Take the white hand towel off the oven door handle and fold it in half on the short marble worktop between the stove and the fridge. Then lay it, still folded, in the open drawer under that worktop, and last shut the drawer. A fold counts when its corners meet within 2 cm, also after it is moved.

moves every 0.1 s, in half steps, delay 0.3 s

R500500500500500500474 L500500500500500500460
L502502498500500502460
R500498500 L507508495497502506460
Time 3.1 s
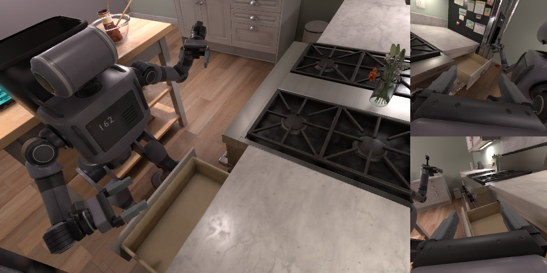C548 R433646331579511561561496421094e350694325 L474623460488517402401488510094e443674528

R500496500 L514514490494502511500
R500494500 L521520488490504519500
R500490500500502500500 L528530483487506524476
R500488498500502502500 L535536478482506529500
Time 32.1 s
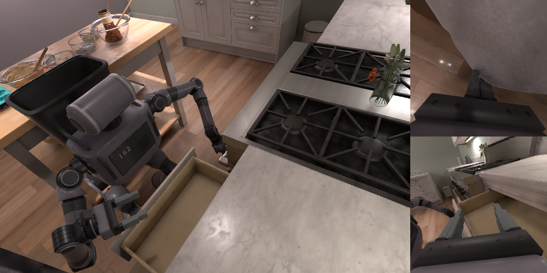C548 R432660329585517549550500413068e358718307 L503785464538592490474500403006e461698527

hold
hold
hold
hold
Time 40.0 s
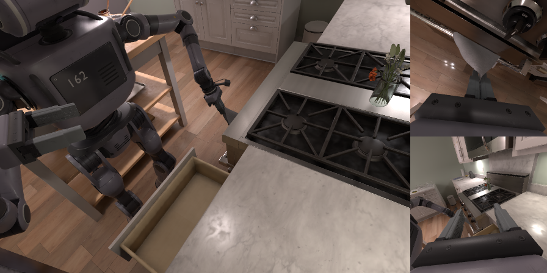C548 R432569329585517549550500413068e358626307 L503694464538592490474500403005e461606527

hold
R500504500 L497490493499496506500
R500510502500500502500 L494480487498490512500
R500516502 L488464475496484520500
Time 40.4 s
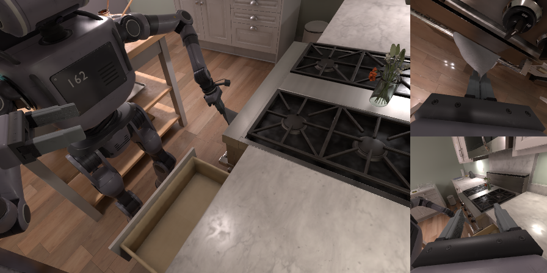C548 R432569329585517549550500413068e358626307 L503694464538592490474500403005e461606527

R500522502500502502500 L482450466497478526500
R499526504500502502500 L481440460496474532500
R499528504497502504500 L479438458494472533500
R499528504 L478436455494472533500
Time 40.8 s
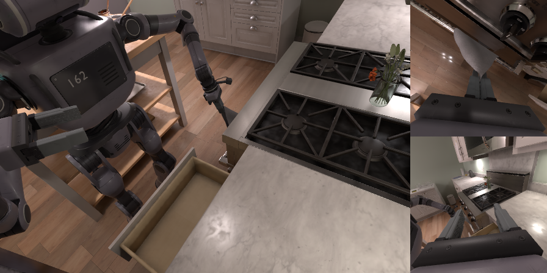C548 R432571329585518549550500413068e357627308 L501688460529595491483495401005e462606526

R499528504500502502500 L478436455494474533500
R500528502500504502500 L480436456493474535500
R500528502497504504500 L480436456493472535500
R499528504 L478434453496472534500
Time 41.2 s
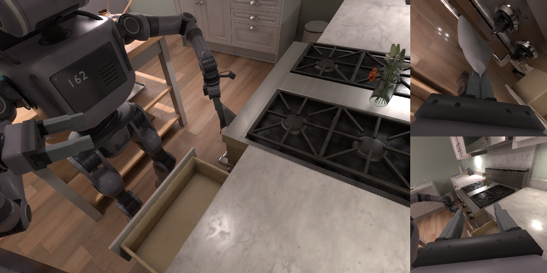C548 R431577330586520548549500413068e354631310 L496675450508599489506489401005e466607522

R499528504500502502500 L478434453496472534500
R499528504499502504500 L480434454494472533500
R497526504 L480436454494472533500
R499528504498502502500e491516517 L481434452494472533500
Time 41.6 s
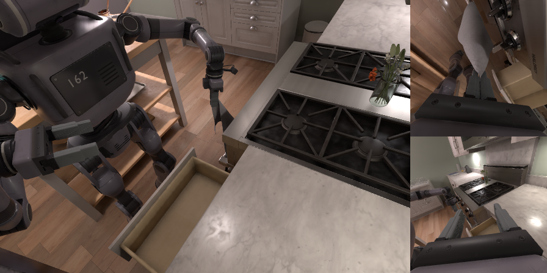C548 R431584330586522545547500412068e351634312 L492661440486598484529488405006e470610515

R499528504500502502500e490518519 L479434449494472533500
R499530504499502504500e487516516 L480434445494474529500
R499534504497504504500 L475438436496480522500
R501540506497504504500 L472444420500490512500
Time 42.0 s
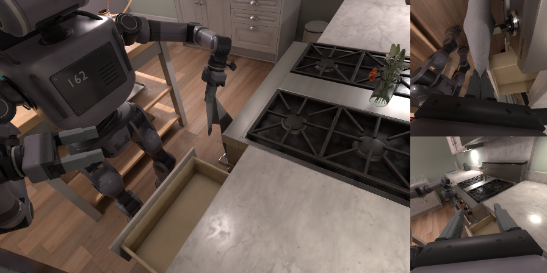C548 R431590331587524544545500411068e348638315 L487647429467590473551494414006e474612508

R500546508499504504500 L469448403504496503500
R500550508499504506500 L467452392505502495500
R500550510499504506500 L464454389504504491500
R500550510497504506500 L464454389504504491500
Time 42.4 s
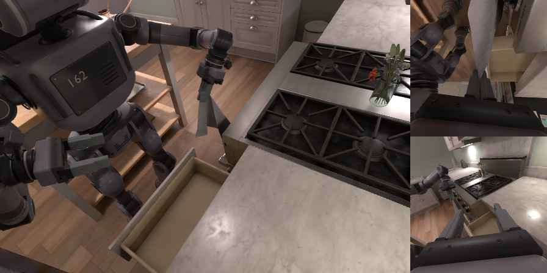C548 R431597332587527541543500410068e344641319 L482634414458585467561500421006e479614496

R500552510497504504500 L464454387506504491500e513446385
R500552510497504504500 L464456387506506491500e505434387
R500550510499504506500 L464454387504504491500
R500550510499504506500 L464454387504504491500
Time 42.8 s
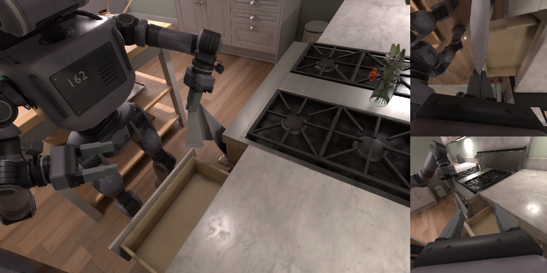C548 R431608334587531538540500408068e339646325 L475624390462588472559500419006e485611471

R500550510497504504500e481516535 L464456387506504491500
R500548508497504504500 L465458392505504493500
R500544508499504504500 L470460401503504493500
R500534508499504504500 L477470425501504494500
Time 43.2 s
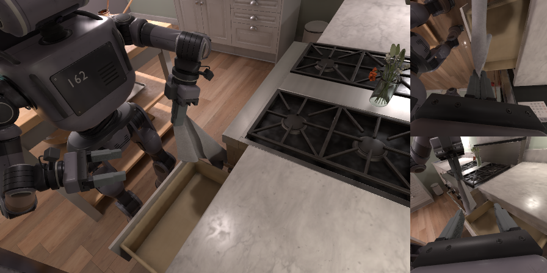C548 R432619337587535535537500407068e333649331 L467614366467592478556500417006e483597445

R501524506 L485482450501502496500
L495492475
hold
hold
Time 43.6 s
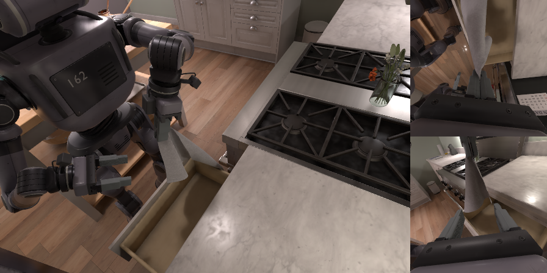C548 R432628338587537532535500406068e330652338 L461607347470594482554501416006e471584423

hold
hold
hold
R500500500
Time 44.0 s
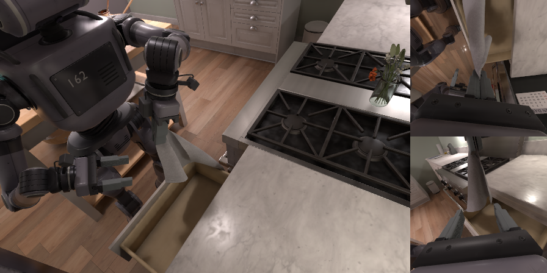C548 R432629339587537532535500406068e329652338 L461606345471594482554500416006e468582420

hold
hold
hold
hold
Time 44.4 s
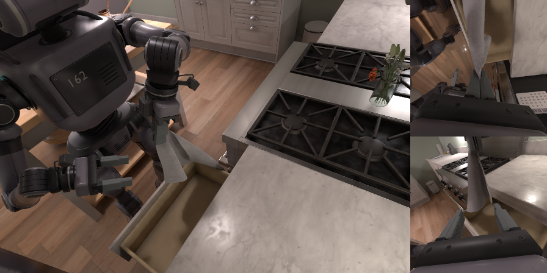C548 R432629339587537532535500406068e329652338 L461606345471594482554500416006e468582420

hold
hold
hold
hold
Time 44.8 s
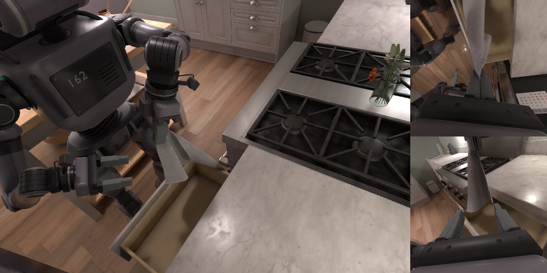C548 R432629339587537532535500406068e329652338 L461606345471594482554500416006e468582421

hold
hold
hold
hold
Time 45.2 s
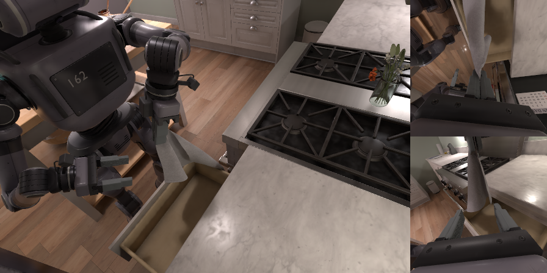C548 R432629339587537532535500406068e329652338 L461606345471594482554500416006e468582421

hold
hold
hold
hold
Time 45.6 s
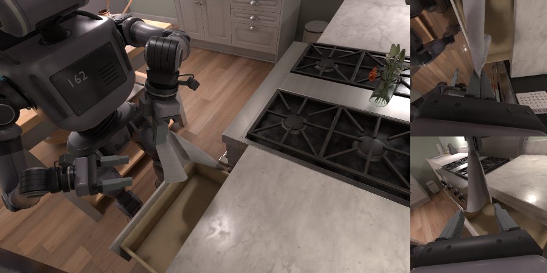C548 R432629339587537532535500406068e329652338 L461606345471594482554500416006e468582421

hold
hold
hold
hold
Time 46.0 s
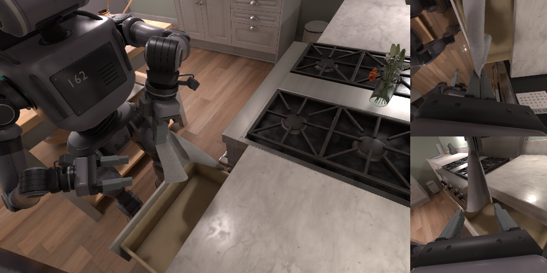C548 R432629339587537532535500406068e329652338 L461606345471594482554500416005e468582421

hold
hold
hold
hold
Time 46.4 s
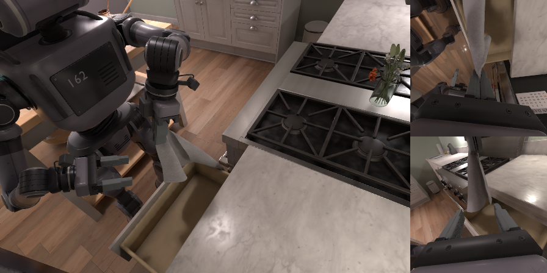C548 R432629339587537532535500406068e329652338 L461606345471594482554500416005e468582421

hold
hold
hold
hold
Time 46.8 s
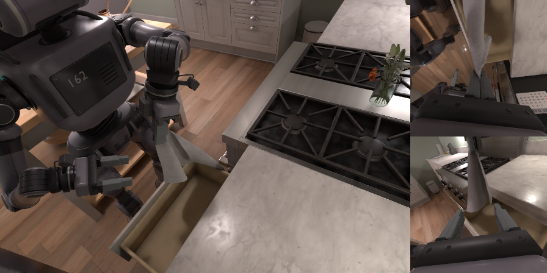C548 R432629339587537532535500406068e329652338 L461606345471594482554500416005e468582421

hold
hold
hold
hold
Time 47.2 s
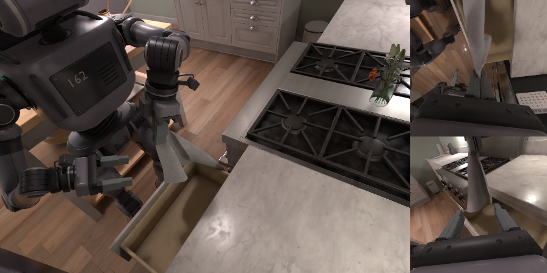C548 R432629339587537532535500406068e329652338 L461606345471594482554500416005e468582421

hold
hold
hold
hold
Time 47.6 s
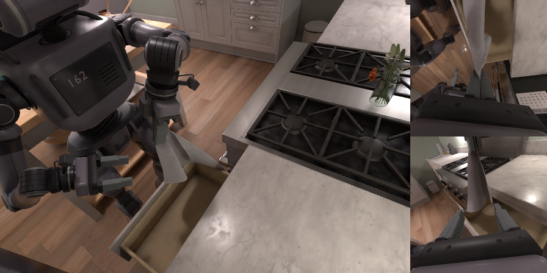C548 R432629339587537532535500406068e329652338 L461606345471594482554500416005e468582421

hold
hold
hold
hold
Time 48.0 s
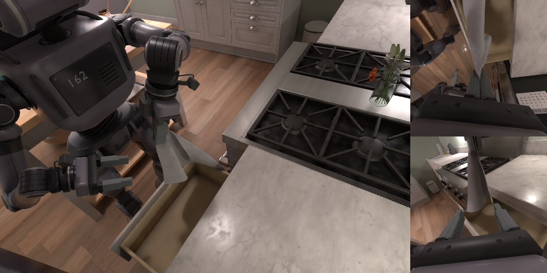C548 R432629339587537532535500406068e329652338 L461606345471594482554500416005e468582421

hold
hold
hold
hold
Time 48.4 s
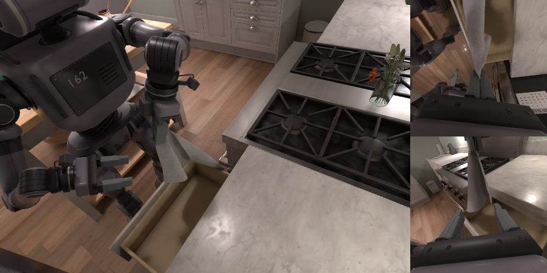C548 R432629339587537532535500406068e329652338 L461606345471594482554500416005e468582421

hold
hold
hold
hold
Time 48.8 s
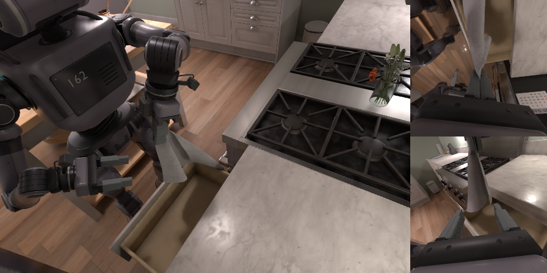C548 R432629339587537532535500406068e329652338 L461606345471594482554500416005e468582421

hold
hold
hold
hold
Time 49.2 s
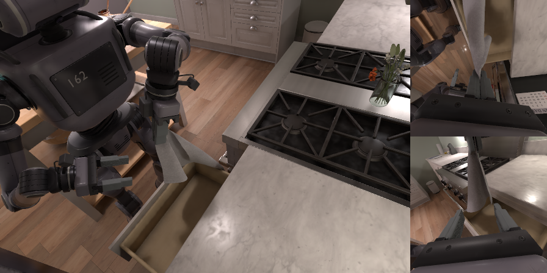C548 R432629339587537532535500406068e329652338 L461606345471594482554500416005e468582421

hold
hold
hold
hold
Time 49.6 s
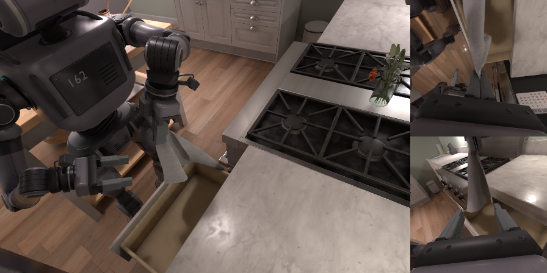C548 R432629339587537532535500406068e329652338 L461606345471594482554500416005e468582421

hold
hold
hold
hold
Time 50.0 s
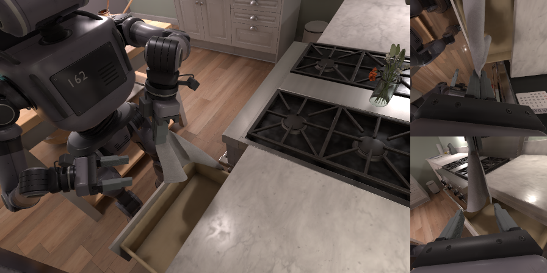C548 R432629339587537532535500406068e329652338 L461606345471594482554500416005e468582421

hold
hold
hold
hold
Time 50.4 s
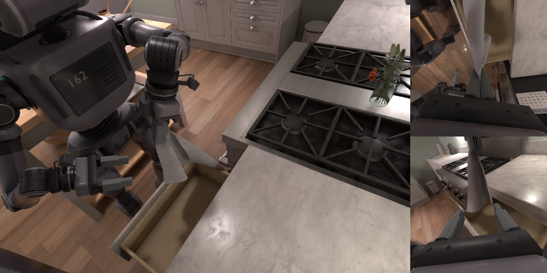C548 R432629339587537532535500406068e329652338 L461606345471594482554500416005e468582421

hold
hold
hold
hold
hold
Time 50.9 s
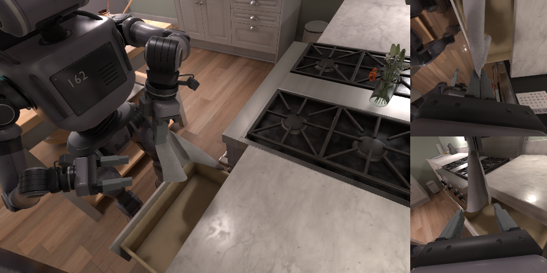C548 R432629339587537532535500406068e329652338 L461606345471594482554500416005e468582421

hold
hold
hold
hold
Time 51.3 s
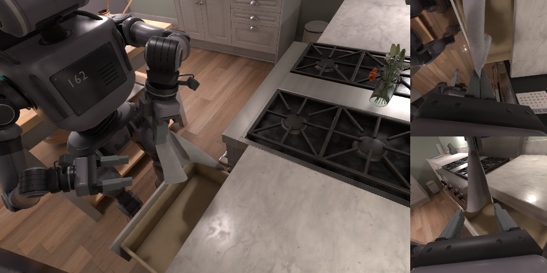C548 R432629339587537532535500406068e329652338 L461606345471594482554500416005e468582421

hold
hold
hold
hold
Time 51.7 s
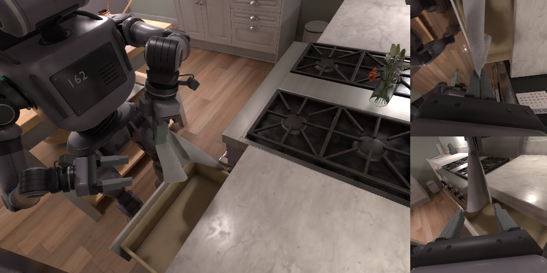C548 R432629339587537532535500406068e329652338 L461606345471594482554500416005e468582421

hold
hold
hold
hold
